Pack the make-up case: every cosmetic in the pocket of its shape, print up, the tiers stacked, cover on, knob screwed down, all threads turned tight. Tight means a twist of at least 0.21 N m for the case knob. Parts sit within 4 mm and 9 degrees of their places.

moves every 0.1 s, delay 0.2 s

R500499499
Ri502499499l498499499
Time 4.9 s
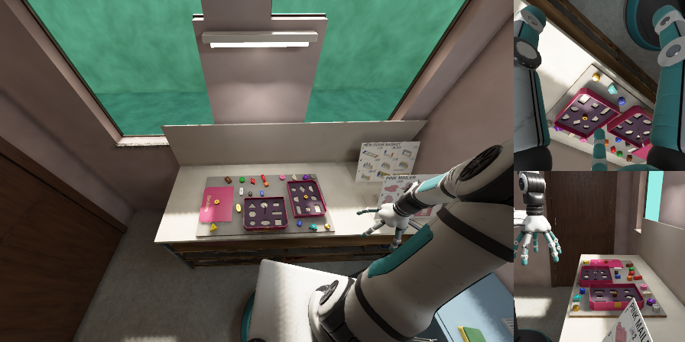C549 R631678327500600500402500520158t500410647i585472647m553573647r447573647l415472647e581540281

Ri510497495l490497495
Ri519494489l481494489
Ri518494489l482494489
Ri516495489l484495489
Ri513496490l487496490
hold
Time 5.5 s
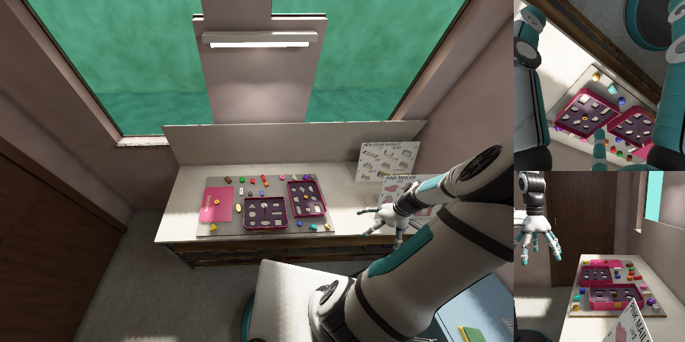C549 R631678327500600500402500520158t500410647i602467637m553573647r447573647l398467637e581540281

hold
R499499499
R498499500500503500500t500504500m498497500r502497500
R496499501500508500500t500507500m496494500r504494500
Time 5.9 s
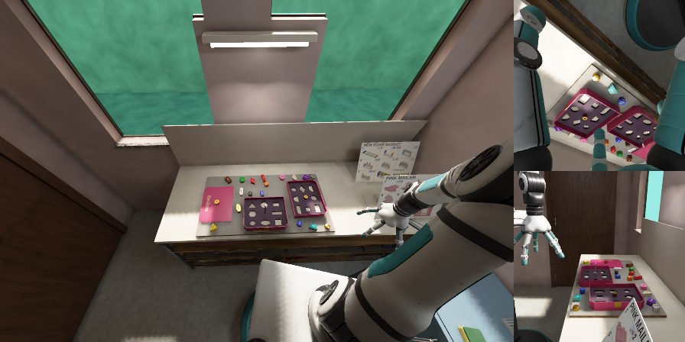C549 R631678327500600500402500520158t500410647i613463629m553573647r447573647l387463629e581540281

R492500504500518500500t500510500m494492500r506492500
R488500508500529500500t500511500m494491500r506491500
R484499510500536500500t500509500m494491500r506491500
R482499511500540500500t500507500m494491500r506491500
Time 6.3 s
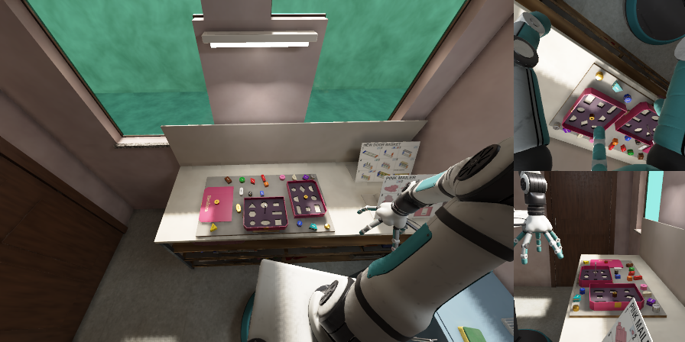C549 R628678329500600500408500540147t500419647i613463629m548566647r452566647l387463629e580539282

R482499511501541500500t500505500m493491500r507491500
R483499510501541500500t500505500m493491500r507491500
R483499510500542500500t500506500m493491500r507491500
R482499511500542500500t500507500m493491500r507491500
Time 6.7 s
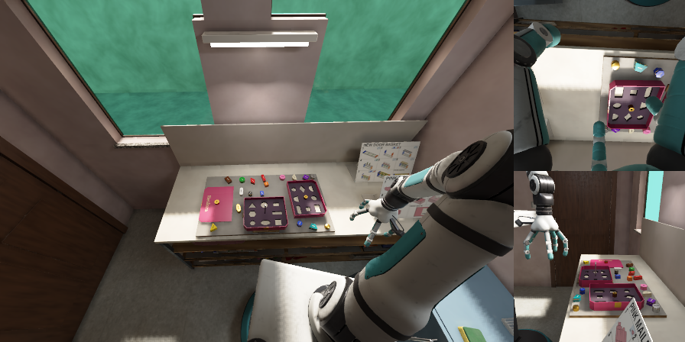C549 R622678333500600500441500581126t500427647i613463629m541556647r459556647l387463629e577539283

R482499512500541500500t500508500m493491500r507491500
R483499511500541501500t500508500m493491500r507491500
R483500511501542501500t500509500m493490500r507490500
R483500511501542500500t500509500m493490500r507490500
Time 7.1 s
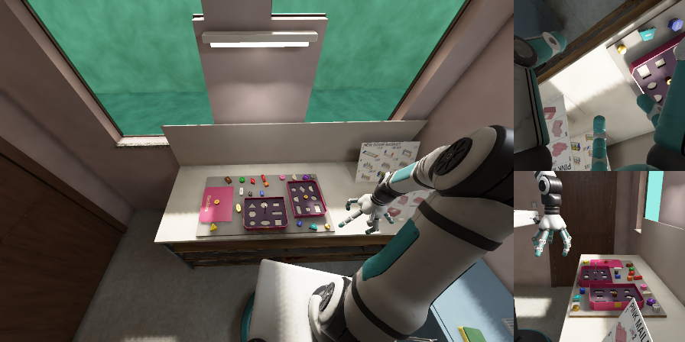C549 R614678339501600500501500600103t500435647i613463629m533546647r467546647l387463629e574539285

R482499511500541500500t500508500m493490500r507490500
R482499511500541500500t500509500m493490500r507490500
R483499510501542500500t500510500m493490500r507490500
R483499510501542500500t500511500m496495500r504495500
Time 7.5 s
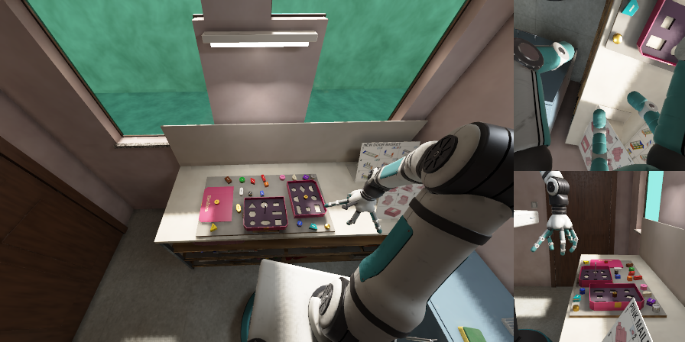C549 R606678344500600500561500579078t500446647i613463629m525535647r475535647l387463629e571539288

R483499511500542501500t500511499m497495499r503495499
R483500511500541501500t500512499
R483501511501541500500t500511500
R483504511501542500500t500507497i498501502m495493497r505493497l502501502
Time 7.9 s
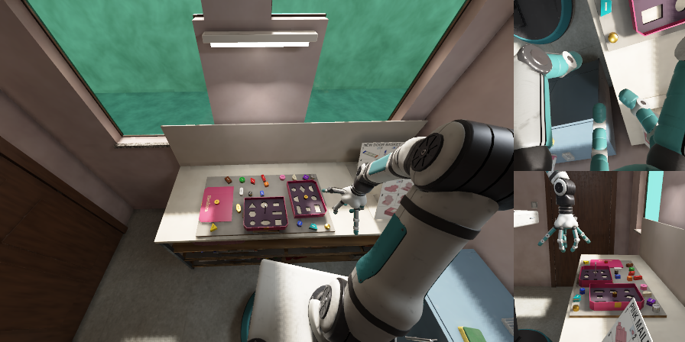C549 R599678350500600500596500527056t500458647i613463629m519527647r480527647l387463629e568539290

R483517510500542500500t500499500i499500500m499500500r501500500l501500500
R483532510500541500500t500501501i499500500l501500500
R485542511501538500500t500504499i499500500m499498499r501498499l501500500
R487544509501533500500t500516494i498501502m493490495r507490495l502501502
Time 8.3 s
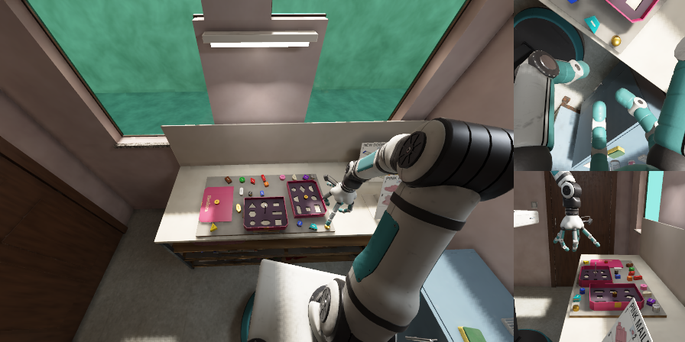C549 R591682355500600500593499464042t500468645i612464630m516522645r484522645l388464630e566541295

R491533505501522500500t500501500i501500499m501501501r499501501l498500499
R496518501501511500500t500501500i501500500m499500500r501500500l499500500
R499507499501504501500t500493504i502499499m505507503r495507503l498499499
hold
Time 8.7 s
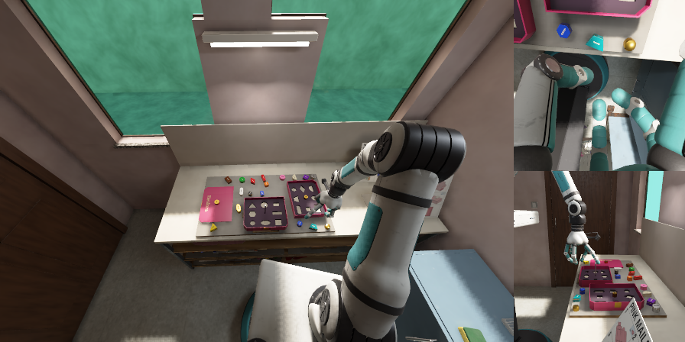C549 R585701359501600500565499424033t500475644i611464630m514520644r486519644l388464630e568552308

R500499499500500500500
R500499499
hold
hold
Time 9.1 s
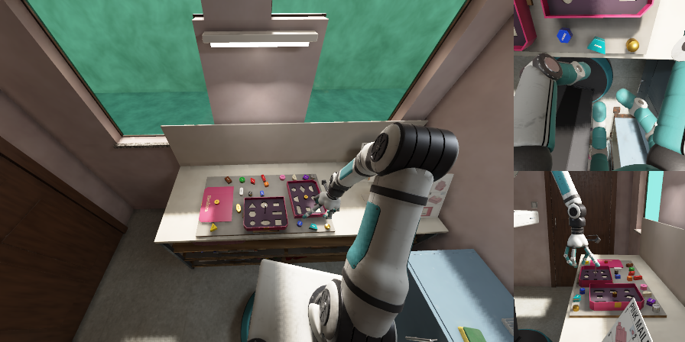C549 R585702359500600500563500422044t500470646i613463629m518524646r482524646l388464630e568552309

hold
R501499498
R501498498
hold
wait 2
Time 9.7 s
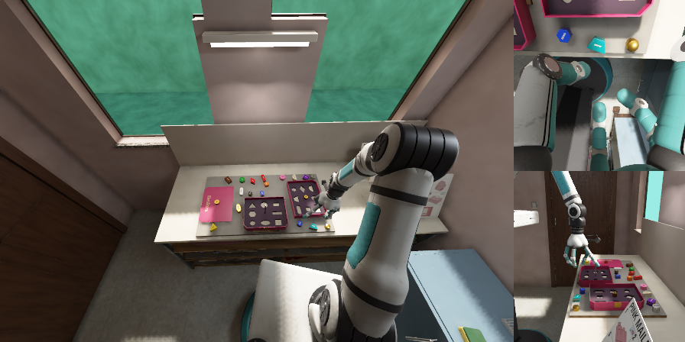C549 R585702359500600500563500422045t500470647i612463630m518525646r482525646l389464631e568552309

R501501499
R501506499e500507500
R500513499e500514500
R500519499e500519501
R500524499e501523503
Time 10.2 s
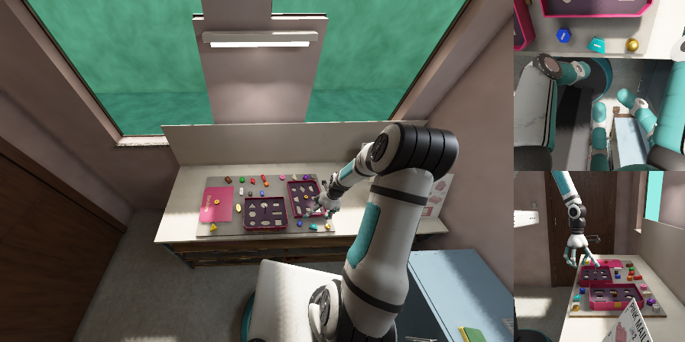C549 R585702359500600500563500422045t500470647i612463630m518525646r482525646l389464631e568553309

R500524499e501523502
R501520499e500521500
R501519499e500520500
R500519498e500520500
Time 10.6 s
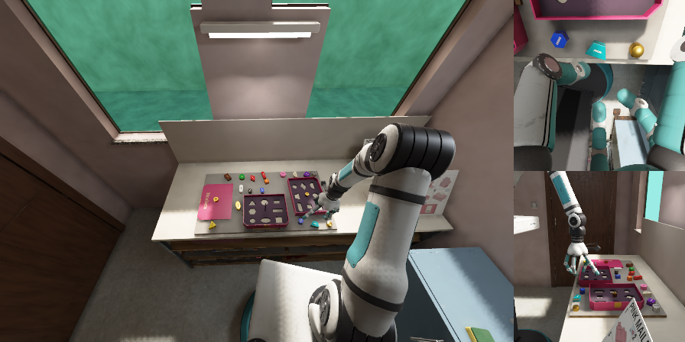C549 R585703359500600500563500422045t500470647i612463630m518525646r482525646l389464631e568553310

R500518499e500520500
R500518499e500520500
R500518499e500520500
R501519499e500520500
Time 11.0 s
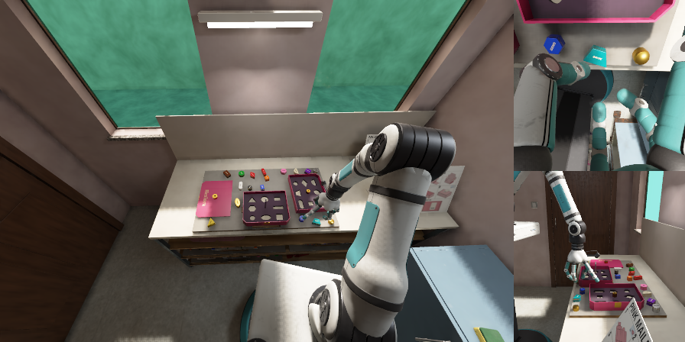C549 R585703359500600500563500422045t500470647i612463630m518525646r482525646l389464631e568553310

R501518499e500520499
R500514499e499517496
R500506499e499510497
hold
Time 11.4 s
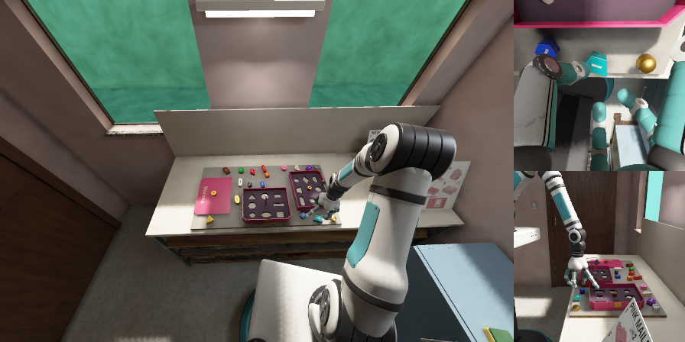C549 R585703359500600500563500423045t500470647i612463630m518525646r482525646l389464631e568553310

hold
hold
hold
R500501499
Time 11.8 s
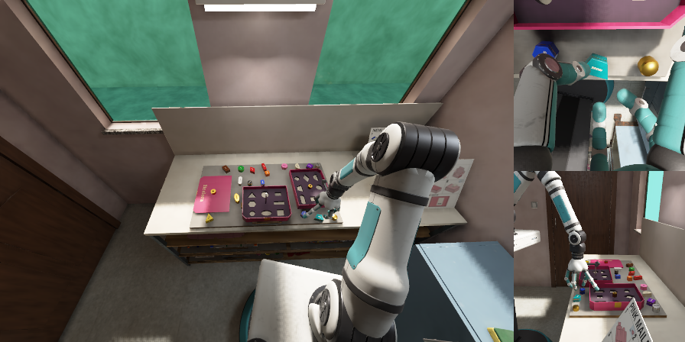C549 R585701359500600500563500422045t500470647i612463630m518525646r482525646l389464631e568552309

R499507498500497500500
R499514497500494500500
R499520497501494500500
R499523497501495500500
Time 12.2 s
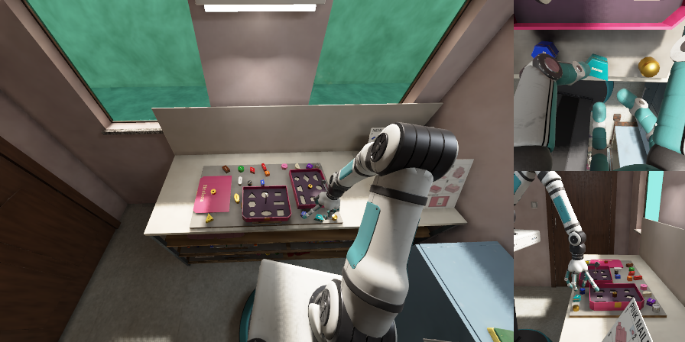C549 R585704359500600500566500425045t500470647i612463630m518525646r482525646l389464631e568554311

R500523498
R500520499
R500514499500500500500
R500509498
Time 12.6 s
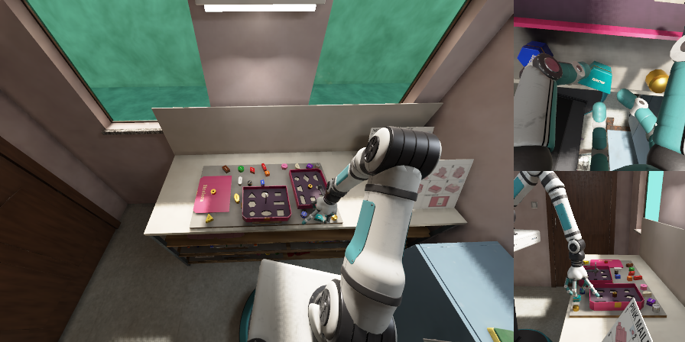C549 R584713358500600500570500429045t500470647i612463630m518525646r482525646l389464631e570559315

hold
hold
hold
R500500500t500504500m499498500r501498500
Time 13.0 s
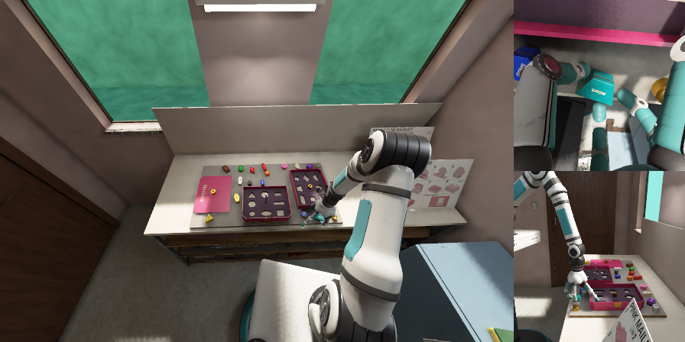C549 R584717358500600500570500429045t500470647i612463630m518525646r482525646l389464631e571562317

R500501500t500505500m498497500r502497500
Rt500505500
R501499499t500505500m497497500r503497500
Rt500505500m497497500r503497500
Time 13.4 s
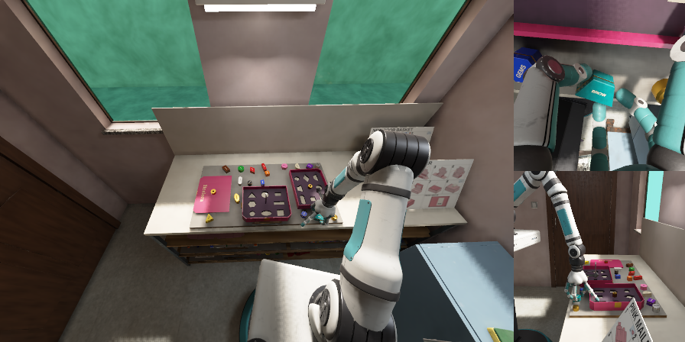C549 R584718358500600500570500429039t500474647i612463630m517523646r483523646l389464631e571562318

Rt500505500m498497500r503497500
Rt500501500m498496500r501499500
R500498499t500503498m499498499r501498499l499500499
R500488500500498500500i498501502l501501501
R498476504500495500500i497501503l502501502
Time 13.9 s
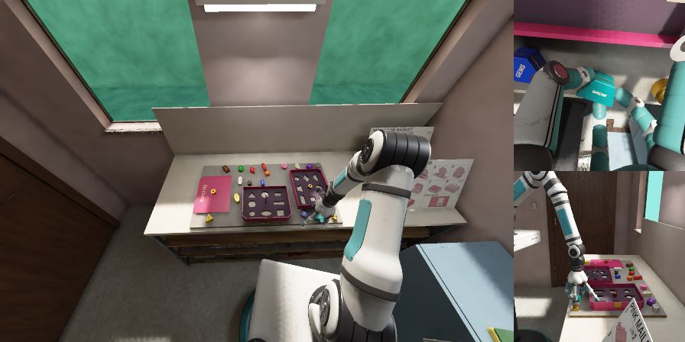C549 R584717358500600500570500429034t500477647i612463630m515521647r485521647l389464631e571562318

R495468512500485500500i496501503l502501502
R491468522500474500500
R488479530500466500500
R486493535500460500500i496502503l501500501
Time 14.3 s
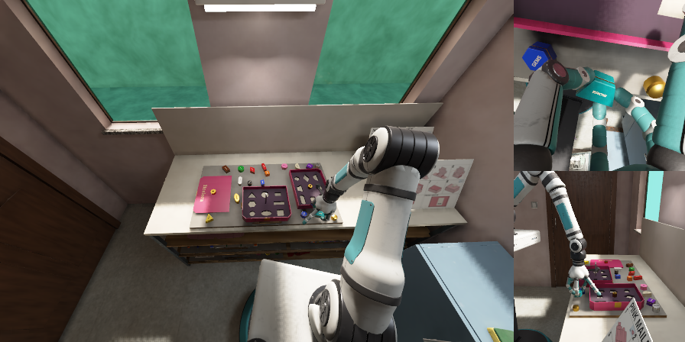C549 R583709361500600500578500437034t500477646i610464632m515521647r485521647l391465633e568557314

R486500537500458500500
R486499537500458500500
R485499536500457500500
R485499536500457501500
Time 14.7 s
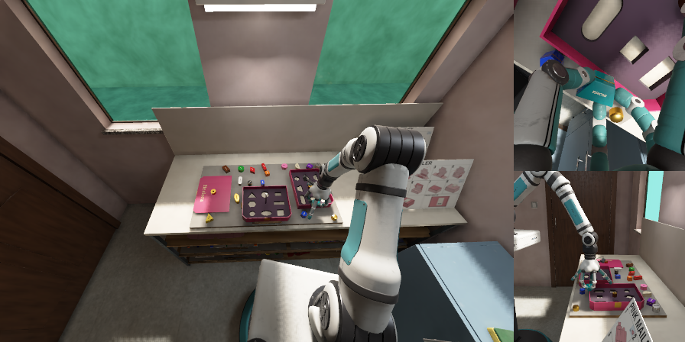C549 R577704378500600500600500498034t500477646i605466635m515521646r485521647l392465634e562561318

R486499536500458501500
R486499536501458500500
R487499533501461500500
R489500529500466500500
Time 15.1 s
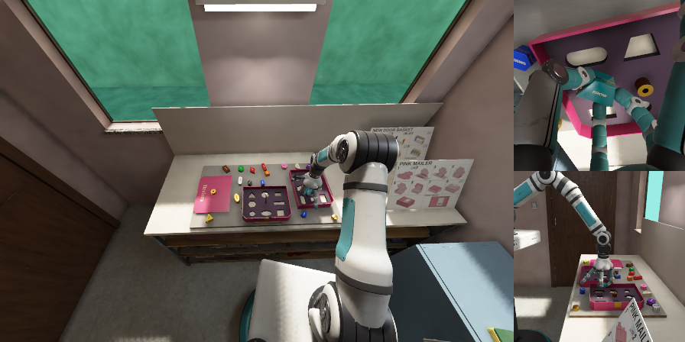C549 R570703395500600500580500560034t500477646i604466636m515521646r485521647l392465634e559569325

R493500519500477500500
R496500509501488500500
R499499503501495500500
Rt500502499i499500501m498499499r502498499
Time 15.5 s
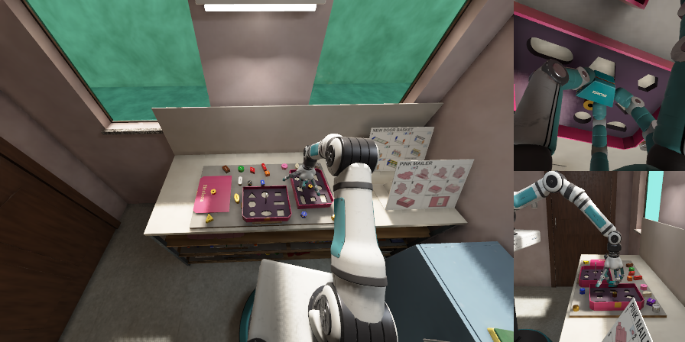C549 R566704406500600499547500588034t500477646i604466636m515521646r485521647l392465634e557575329

hold
hold
R501503498
R500507497500499501500
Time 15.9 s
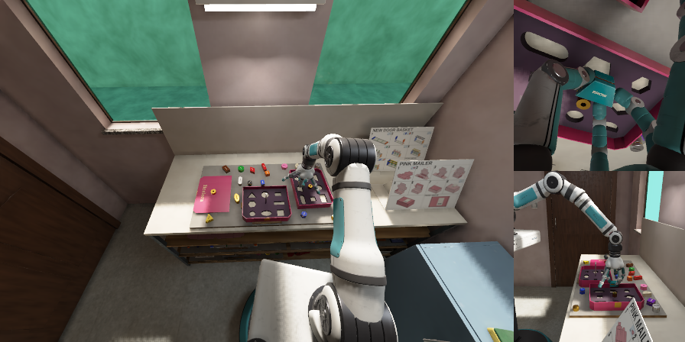C549 R565704407501600500545500589034t500477646i604466637m515521646r485521647l392465634e557575329

R500511497
R501512498501499500500
R501512498
R500510499500500500500
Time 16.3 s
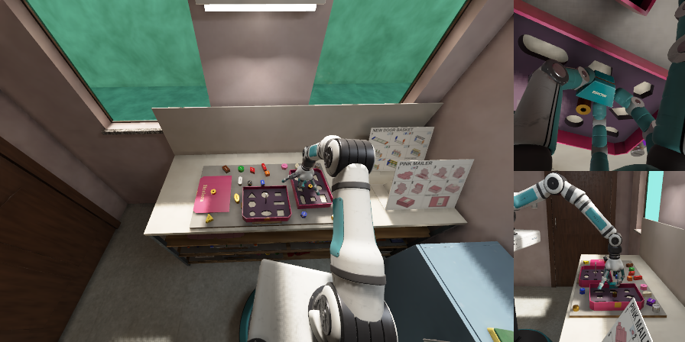C549 R565708406500600500544500590034t500477646i603467637m515521646r485521647l392465634e557578330

R500509499
R501507499
R501504499
R501502499
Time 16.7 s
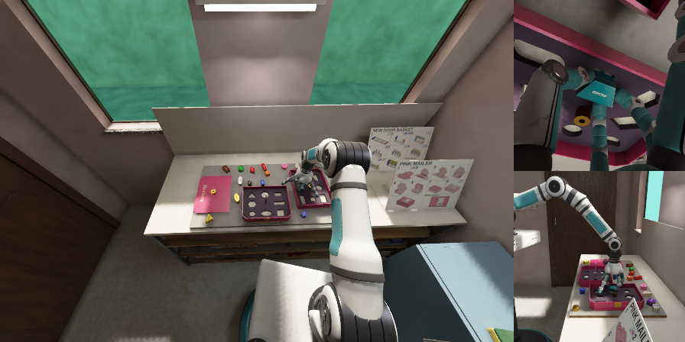C549 R565712406500600500543500590034t500477646i603467637m515521646r485521647l392465634e557580331

hold
hold
hold
R500500499t500501500m499499500r501499500
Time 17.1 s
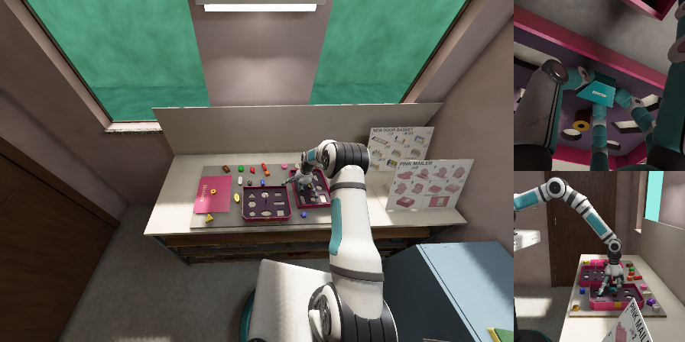C549 R565714406500600500543500590034t500477646i603467637m515521646r485521647l392465634e557581332

Rt500501500m500499500r500499500
Rt500499500m500501500r500501500
Rm501501500r499501500
Rt500498500
R501496499m501502500r499501500
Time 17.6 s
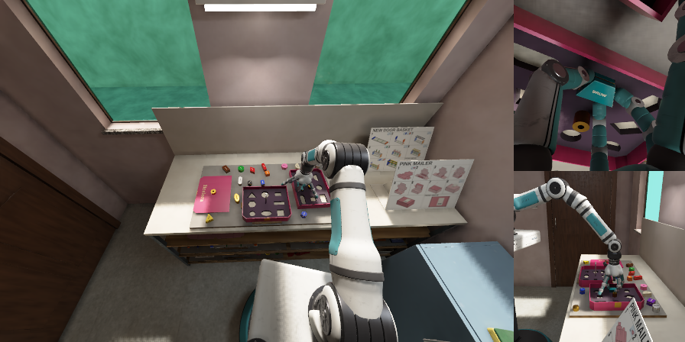C549 R565714406500600500543500590035t500476647i603467637m515522647r484522647l392465634e557582332

R501487499500499500500t500497500i502499499r499501500l499500499
R500478499500497500500t500497500i505498496m501501500l497499497
R499472502500490500500i507498494m500499500l496499496
R497472506500481500500m500499500l496499497
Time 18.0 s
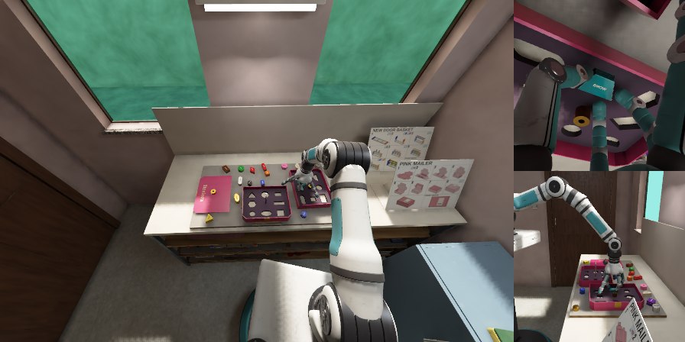C549 R565711406500600500542500591039t500474647i605466636m516523647r483523647l393465634e557580331

R495482510500471500500
R494494512500463500500l496499496
R494499513500460500500l497499497
R494499513500459500500
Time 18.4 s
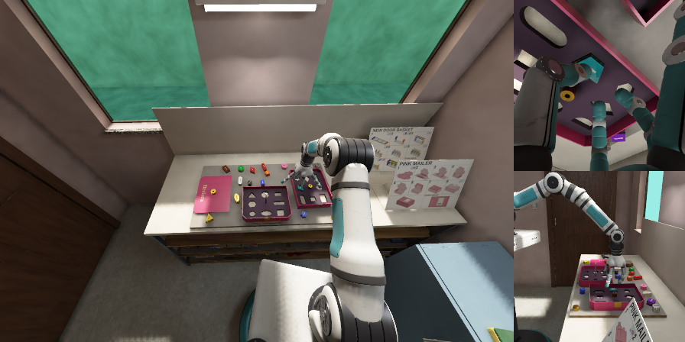C549 R563702411500600500501500600040t500472647i607465634m516523647r483523647l390465632e556577330

R493499513500458500500
R493499512500458500500
R493499513501459500500
R493499513500459500500
